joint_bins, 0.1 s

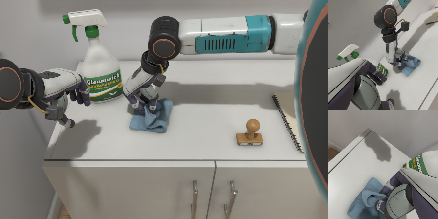R joints 78 44 -82 86 76 -64 7, 592 -183 36, -21 -15 -97, 79 56 -26, 2, tips 15 36 122, 21 53 120, 6 54 122, -13 48 120, -28 50 106. L joints 83 32 -75 88 88 -53 -12, 600 -7 157, 6 -13 -99, -43 89 -14, 42, tips 15 -19 122, 21 -76 123, 4 -77 123, -12 -77 119, -27 -79 107. Torso joints 355. Camera 162 149 589, 52 -47 -71, -69 -72 -3

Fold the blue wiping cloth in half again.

128 128 128 128 128 128 128 0 128 128 128 128 128 128 128 128 128 128 128 128 128 128 128 128 128 128 128 128 128 128 117 128 128 128 128 128 128 128 128 128 128 128 128 128 128 128 128
